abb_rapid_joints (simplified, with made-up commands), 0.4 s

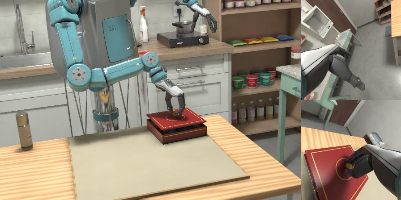R joints 22 23 -44 102 -1 -81 58, 455 -155 95, 0 -1 -100, 98 -21 1, 17, tips 15 29 124, 23 61 125, 6 61 125. L joints 61 110 -68 129 76 -46 30, 335 447 323, 0 0 -100, -100 0 0, 96, tips 15 12 123, 21 -106 124, 4 -106 125. Torso joints 541. Base. Camera 1122 -1495 641, -48 82 -31, 87 48 -6
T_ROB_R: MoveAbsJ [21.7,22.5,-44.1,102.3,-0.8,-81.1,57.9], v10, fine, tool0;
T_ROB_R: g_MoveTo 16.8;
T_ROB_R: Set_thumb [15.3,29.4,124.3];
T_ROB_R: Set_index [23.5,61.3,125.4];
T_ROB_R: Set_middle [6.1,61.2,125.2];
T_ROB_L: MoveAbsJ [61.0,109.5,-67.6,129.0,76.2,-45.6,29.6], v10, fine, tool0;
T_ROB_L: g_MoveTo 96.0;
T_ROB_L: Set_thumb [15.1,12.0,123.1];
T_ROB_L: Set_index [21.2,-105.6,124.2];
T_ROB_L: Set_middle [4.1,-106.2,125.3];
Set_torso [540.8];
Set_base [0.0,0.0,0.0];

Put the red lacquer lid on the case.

T_ROB_R: MoveAbsJ [21.4,22.6,-44.0,102.0,-0.4,-80.1,57.8], v10, fine, tool0;
T_ROB_R: g_MoveTo 2.0;
T_ROB_R: Set_thumb [16.5,44.5,119.8];
T_ROB_R: Set_index [22.0,52.9,122.5];
T_ROB_R: Set_middle [5.9,53.7,122.2];
T_ROB_L: MoveAbsJ [61.0,109.6,-67.7,129.0,76.2,-45.6,29.6], v10, fine, tool0;
Set_base [-0.1,-0.1,0.0];
